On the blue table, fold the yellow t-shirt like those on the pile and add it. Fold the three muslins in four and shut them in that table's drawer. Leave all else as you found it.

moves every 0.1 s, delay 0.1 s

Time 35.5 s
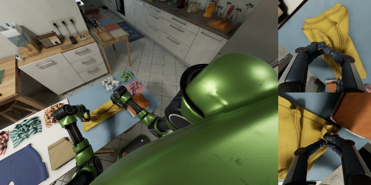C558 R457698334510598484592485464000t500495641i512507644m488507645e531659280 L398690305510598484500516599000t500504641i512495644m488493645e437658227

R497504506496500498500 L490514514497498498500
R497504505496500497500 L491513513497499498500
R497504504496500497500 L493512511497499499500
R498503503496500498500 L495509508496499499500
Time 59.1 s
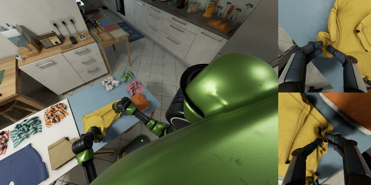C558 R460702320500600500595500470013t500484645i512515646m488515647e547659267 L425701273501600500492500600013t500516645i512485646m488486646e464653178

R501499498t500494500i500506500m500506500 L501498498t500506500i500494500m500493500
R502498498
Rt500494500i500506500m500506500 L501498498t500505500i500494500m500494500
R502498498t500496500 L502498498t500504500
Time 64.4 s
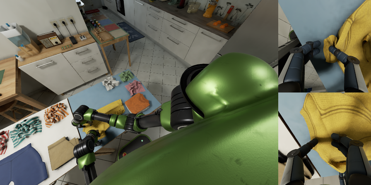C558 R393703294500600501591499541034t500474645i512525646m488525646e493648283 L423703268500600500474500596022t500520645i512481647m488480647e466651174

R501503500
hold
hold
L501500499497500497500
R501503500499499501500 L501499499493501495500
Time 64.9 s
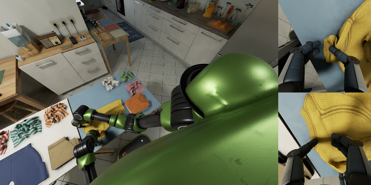C558 R393703294501600501591499541034t500474645i512525646m488525646e493647283 L423703268500600500474500596022t500520645i512481647m488480647e466651174

L502499498490501493500t500501501
Ri500500501 L503499497489502493500
Rm500500501 L503499496491501495500
L504500494495501497500
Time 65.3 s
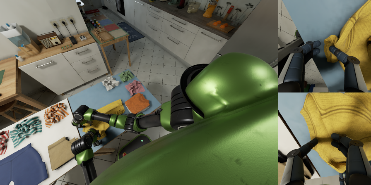C558 R393703294500600500591500541034t500474645i512525646m488525646e493647283 L424702267507599490475511596023t500521646i512481647m488480647e464653179

L505501492
L505501491499501499500
L505502490
Ri500500501 L506502490
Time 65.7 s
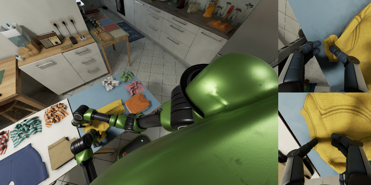C558 R393703294500600500591500541034t500474645i512525646m488525647e493647283 L425702265508599487476514596023t500521646i512481647m488480647e464653180

L506502490
L507502489499501500500
L506502489t500499500
L506502489
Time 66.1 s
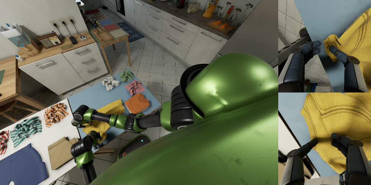C558 R393703294500600500591500541034t500474645i512525646m488525647e493647283 L426702263509599487477514596023t500521646i512481647m488480647e466652177

L506502489500501500500
L506502490
Rm500501500 L505502491500501500500
Ri500499502 L505502492
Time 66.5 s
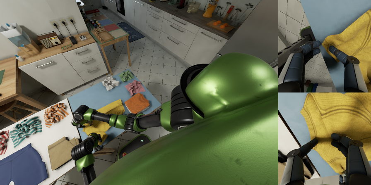C558 R393703294500600500591500541034t500474645i512525647m488525647e493647283 L428702259508599488478514597022t500520646i512481647m488480647e468650173

L505502492499501499500
Ri500499501 L504502493
hold
hold
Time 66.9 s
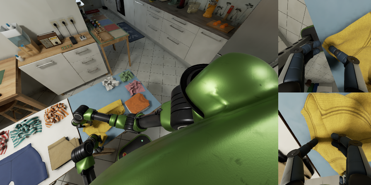C558 R392702294500600501591500541034t500474645i512525647m488525647e493647283 L429702257509599487479514597022t500520646i512481647m488480647e469649171

hold
R502498500t500501500i500498500m500499500 L501499498500502501500
R503490501 L501495499502503501500
R504482501t500504499i500496499m500497499 L501490499503504502500
R504474502t500507498i500494498m500494498 L501485500503504502500
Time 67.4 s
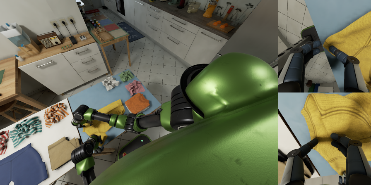C558 R393701294500600500591500541032t500475645i512524647m488525647e494648283 L430702257508599488481513597022t500520646i512481647m488480647e470648170

R505474502t500499500i500499500m500499500 L501482500503504502500
R506478503500501500500t500498501m500501501 L501481501503503502500
R509485505500504500500t500501500i500499500m500500501 L500482501504503502500
R513490508500508500500t500502500i500499500m500498500 L500484502504504502500t500501500i500499500
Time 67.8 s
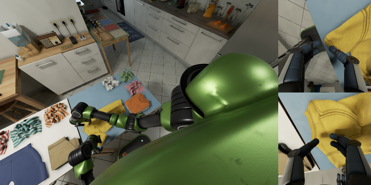C558 R394693295500600500591500541029t500476645i512521647m488523646e494648283 L429696257505600492485509598022t500520646i512481647m488480647e471648169

R519494512500511500500t500504499i500496499m500496499 L499487504503506501500
R525495517500512500500t500501501i500499500m500497500 L498488506503509501500
R531496522500513500500t500503499i500497499m500497499 L496489511503511501500
R536496525500513500500t500501501i500499501m500498501 L495490515503511502500t500501500i500499500m500499500
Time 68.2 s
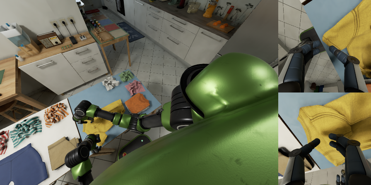C558 R401691299500600500595500530023t500479645i512519646m488519646e499650283 L429692258503600495492505600023t500521646i512480647m488480647e472648170

R541497529500513500500t500503500i500498500m500498500 L493491520503511502500
R544498531500512500500t500508497i500494498m500494498 L492493522503511502500
R546498533500512499500t500501500i500498500m500498500 L492494524503512501500m500499500
R548498534500512499500t500505499i500495499m500495499 L492495524503512501500
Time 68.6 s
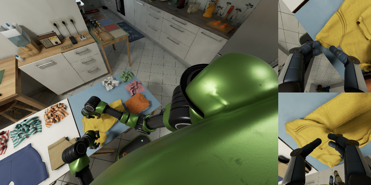C558 R413691309499600500599501516013t500485644i512515645m488515645e509654283 L426689265501600498505502600025t500522646i512480647m488480647e470651176

R548498534501513499500t500498502i500501501m500501501 L493497526502512501500
R548498534501513500500t500505499i500496499m500496499 L493499528501512501500t500501500i500499500m500499500
R545498532501512500500t500499501i500500501m500500501 L494500533500512500500
R542498531500512500500t500505498i500496499m500496499 L495501537500512500500
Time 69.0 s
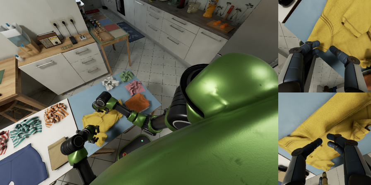C558 R427690318500600500600500503012t500485644i512514646m488514646e520657282 L423688272500600500517500599026t500522646i512479647m488479647e464655184

R538499527500512500500t500499501i500501501m500501501 L496502541500512500500
R534499524500513499500t500505499i500496499m500496499 L498503544500512500500t500501500i500499500
R528499519500513499500t500499501i500500501m500500501 L499503545501512500500
R522499515500512499500t500506498i500494498m500494498 L499503545501512500500m500499500
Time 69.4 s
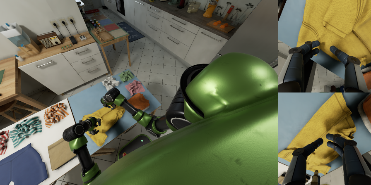C558 R441690329500600500599500487006t500489644i512511646m488512646e527659281 L422689287500600500532500595027t500523646i512478647m488478647e456659196

R516501510501508500500t500499500i500500501m500500501 L499504544501512500500
R512503506t500505499i500496499m500496499 L500504542500512500500
R509506504t500496502i500503501m500503501 L501505538500512500500i500500499
R508509503500501500500i500503501 L502505533500512500500t500501499i500499499
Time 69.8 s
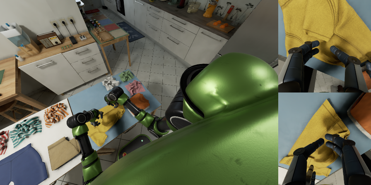C558 R446690332500600500598500478000t500491643i512509646m488509646e530659279 L421691302500600500545500589028t500523646i512478647m488478647e448660209

R508512502m500503501 L502505526501512500500
R507514501 L502506519501511500500t500501500i500499500
R505514500 L502508512501508500500
R504513499 L502511508
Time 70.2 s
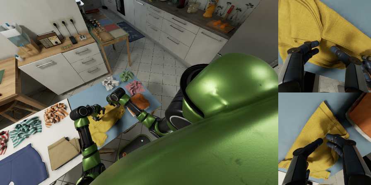C558 R449694333500600500598500478008t500487645i512512647m488512646e532659278 L422693311500600500556500583030t500524645i512477646m488478647e445659218

R503512499 L501514505
R502512499 L501516503
R502512500 L501518502
R502512499 L501518502
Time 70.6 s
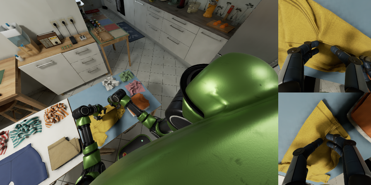C558 R449699333500600500598500478008t500487645i512512647m488512646e534660277 L422698313500600500558500581030t500525646i512477646m488478647e444659220

R501510499 L501516501
R501508499 L501513501
L501508500
hold
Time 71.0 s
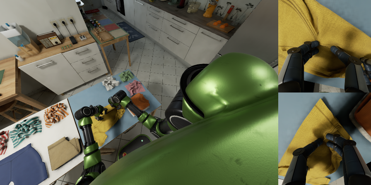C558 R450702333500600500598500478008t500487645i512512647m488512646e534660276 L422703313500600500558500581030t500524645i512477646m488478647e444659219

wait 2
Lm500499499
hold
R500501500
Rt500500501
hold
Lm500500501
